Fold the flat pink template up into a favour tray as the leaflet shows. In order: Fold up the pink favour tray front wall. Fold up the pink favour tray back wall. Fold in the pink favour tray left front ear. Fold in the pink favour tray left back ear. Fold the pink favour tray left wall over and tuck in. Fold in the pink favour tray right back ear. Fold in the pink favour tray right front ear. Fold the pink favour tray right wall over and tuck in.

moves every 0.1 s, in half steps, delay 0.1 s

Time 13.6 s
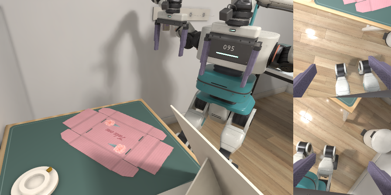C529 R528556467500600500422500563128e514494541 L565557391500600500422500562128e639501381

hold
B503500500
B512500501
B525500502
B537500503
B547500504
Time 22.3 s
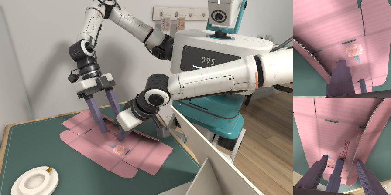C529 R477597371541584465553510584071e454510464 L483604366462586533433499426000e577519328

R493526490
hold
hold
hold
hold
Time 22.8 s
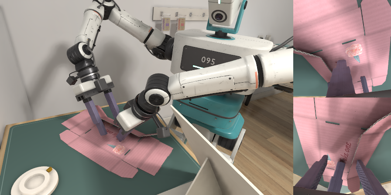C529 R476598371542584466553508585071e453511462 L483604366462586533433498426000e577519328

hold
hold
hold
hold
hold
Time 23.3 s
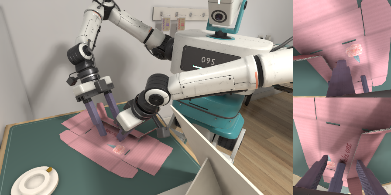C529 R476599371541584465553509584070e453511461 L483604366462586533433498426000e577519328

hold
hold
hold
hold
hold
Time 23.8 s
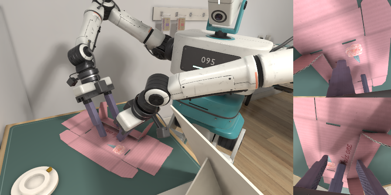C529 R476600370541584465553510584070e453511461 L483604366462586533433499426000e577519328

R510476515503500498500
R521448530508500494500
R514442520508500494500
R498454497505498497500
R481478469503498498500
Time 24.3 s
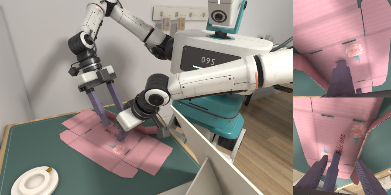C529 R478590374543585469553504585070e455508465 L483604366462586533433499426000e577519328

R470500453505500497500
R465512446
R467514445503500498500
R467514445503500498500
R466516448503500498500
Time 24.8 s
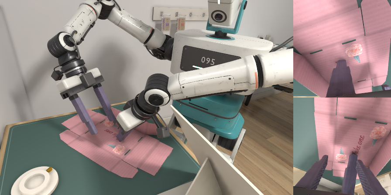C529 R470590361545585473552499585070e454509451 L483604366462586533433499426000e577519328

R471526455503502498500
R478538464503502498500
R486540480
R494534495500500500500
R497520500
